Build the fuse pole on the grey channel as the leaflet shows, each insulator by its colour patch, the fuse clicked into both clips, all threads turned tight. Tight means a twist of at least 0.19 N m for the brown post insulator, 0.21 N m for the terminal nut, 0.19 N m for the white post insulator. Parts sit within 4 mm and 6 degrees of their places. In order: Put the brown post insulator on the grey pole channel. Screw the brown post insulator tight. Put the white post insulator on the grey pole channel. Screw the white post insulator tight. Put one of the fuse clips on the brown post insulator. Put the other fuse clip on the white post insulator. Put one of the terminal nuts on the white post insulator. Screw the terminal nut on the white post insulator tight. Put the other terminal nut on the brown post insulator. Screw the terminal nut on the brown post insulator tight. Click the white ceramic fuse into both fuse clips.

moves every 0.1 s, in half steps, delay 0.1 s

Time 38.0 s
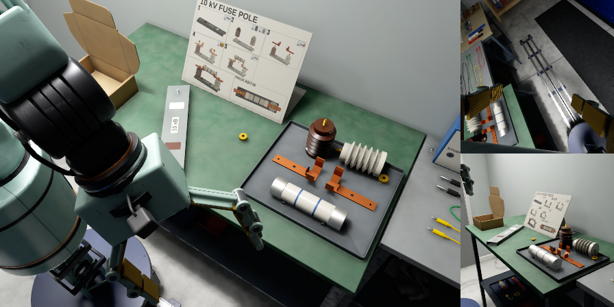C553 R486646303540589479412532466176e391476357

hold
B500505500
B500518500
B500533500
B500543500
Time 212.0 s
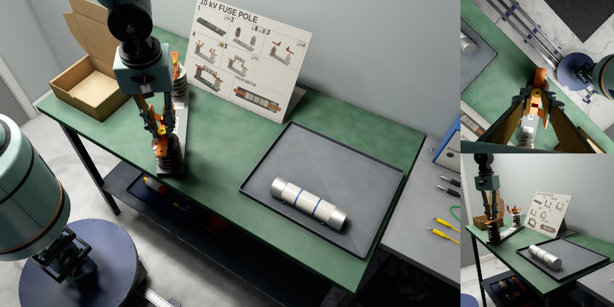C553 R448685414500600500400500510025e410489407

R497506499500584500500
R497506499500584500500
R497506499501584502500
R497506499501584502500
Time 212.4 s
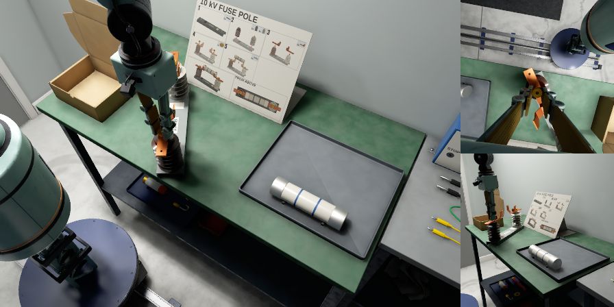C553 R448685413500600500424500564025e410489407

R497506499500584500500
R497506499500584500500
R497506499501584502500
R497506499501584502500
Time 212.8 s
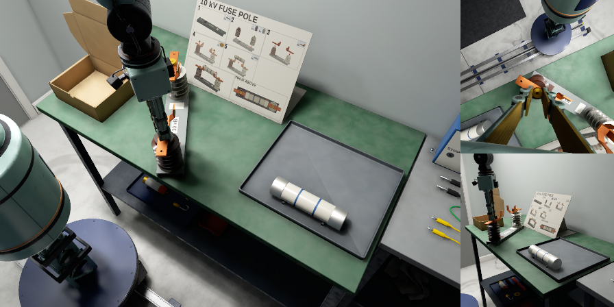C553 R448685413501600500473500596025e410489407

R497506499501584502500
R496504500501584502500
R496504502501586502500
R496504502501586502500
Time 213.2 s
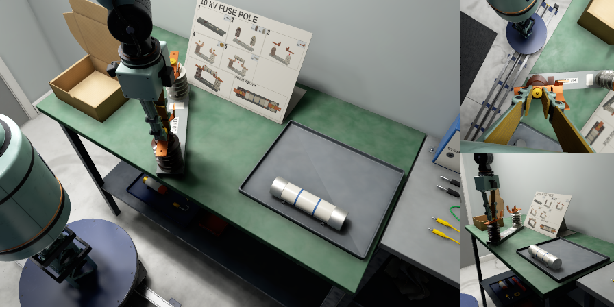C553 R448685413501600500533500594025e410489407

R496504502501584502500
R496504502501584502500
R496504502501584502500
R498504501501584502500
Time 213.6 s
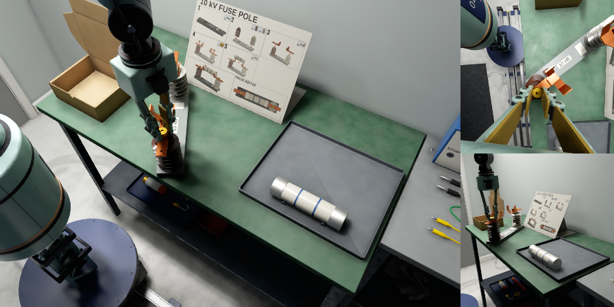C553 R448685413500600500581500559025e410489407

R498504501500584500500
R498504501500584500500
R496504502502584499500
R498504501503584501500
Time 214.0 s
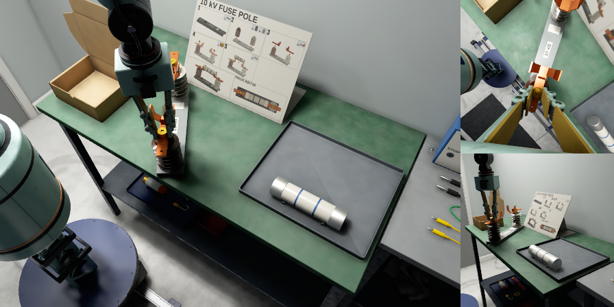C553 R448685413500600500600500503025e410489407

R498504501501586502500
R499504503500584500500
R499504503500584500500
R499504503500584500500
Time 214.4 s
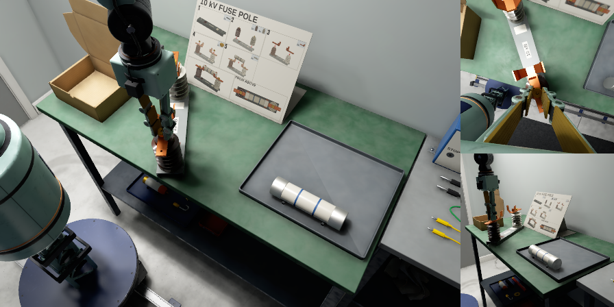C553 R447685413500600500584500446025e410489407

R498504501500586500500
R498504501502584499510
R500504500503564501509
R500504500501530502500
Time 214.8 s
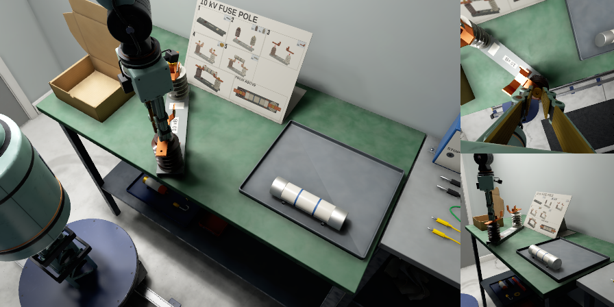C553 R447686413500600500543500410030e411489407

R501502502500508500500
hold
hold
hold
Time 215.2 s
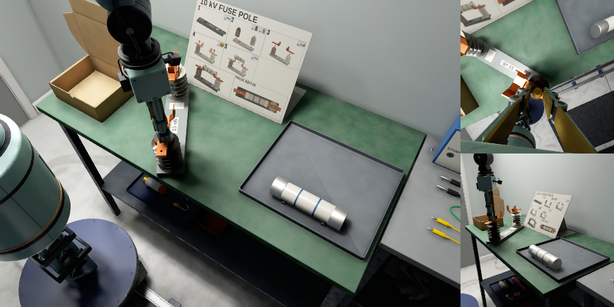C553 R447686413500600500539500408034e411489407

hold
hold
R500500500500466500500
R500500500500434500500
R500500500500418500500
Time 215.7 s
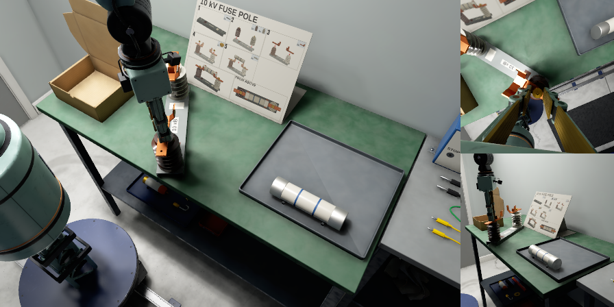C553 R447686413500600500553500415034e411489407

R500500500500416500500
R500500500500416500500
R500498500500418500500
R500498500500418500500
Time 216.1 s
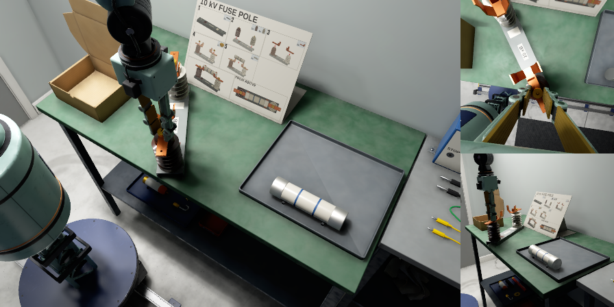C553 R447686413500600500592500460034e411489407

R500498500500416500500
R500500500500416500500
R500500500500418500500
R500500500500418500500
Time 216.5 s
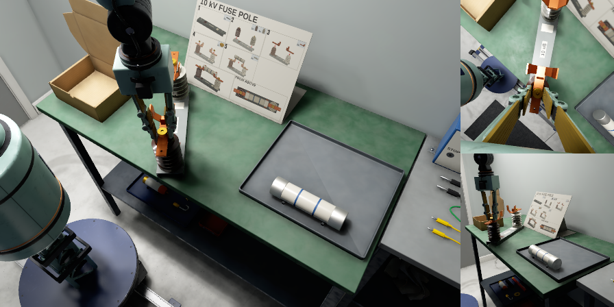C553 R447686413500600500598500520034e411489407

R500500500500416500500
R500500500500416500500
R500500500500418500500
R502498499500418500500
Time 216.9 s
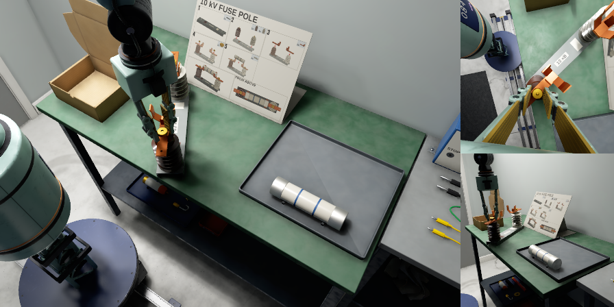C553 R447685413500600500569500572034e411489407

R502498499500418500500
R500500500500418500500
R498500501500416500500
R500500500500416500500
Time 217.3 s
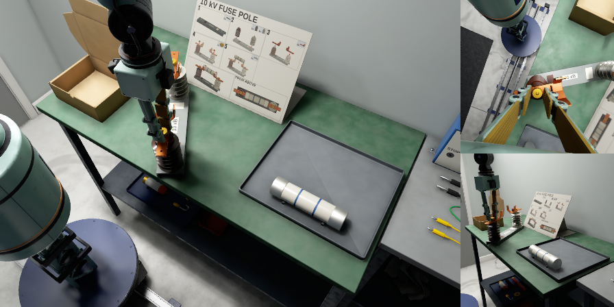C553 R447685413500600500516500599034e410489407

R500498500500418500500
R500500500500418500500
R500500500500418500500
R500500500500418500500
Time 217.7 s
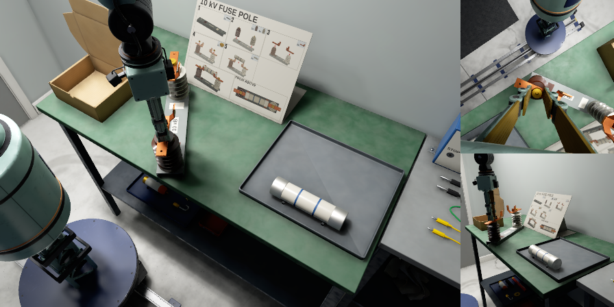C553 R447685413500600500457500590034e410489407

R500498500500418500500
R500498500500418500500
R500498500502416499500
R500500500502416499500
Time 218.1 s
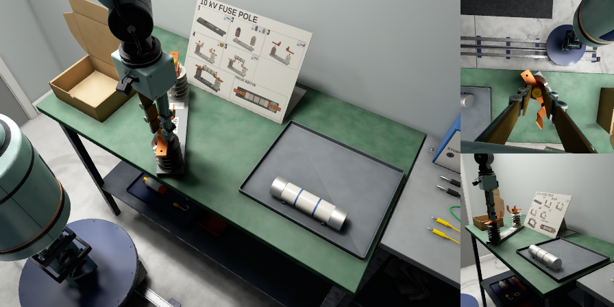C553 R447685413500600500414500550034e410489407

R499500498500418500500
R500500500500418500500
R501500502500416500500
R500498500499420498500
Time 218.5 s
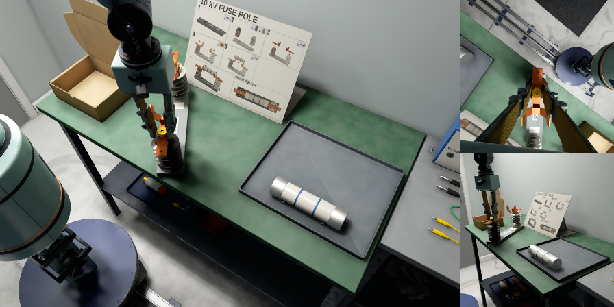C553 R447685413500600500400500492034e410489407

R500500500499446498500
R500500500500476500500
hold
R500500500500502500480
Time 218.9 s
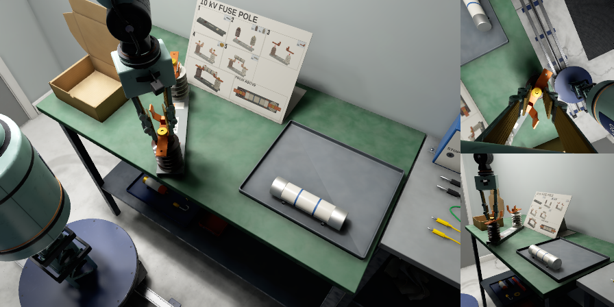C553 R447685413500600500408500460034e410489407

R500500500500502500500
R500500500
hold
hold
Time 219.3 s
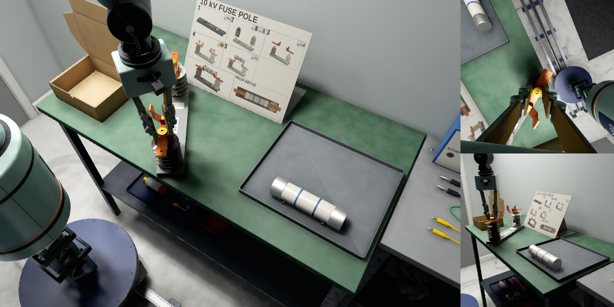C553 R448685413500600500408500461026e410489407

hold
hold
hold
R499500498500534500500
R499500498500568500500
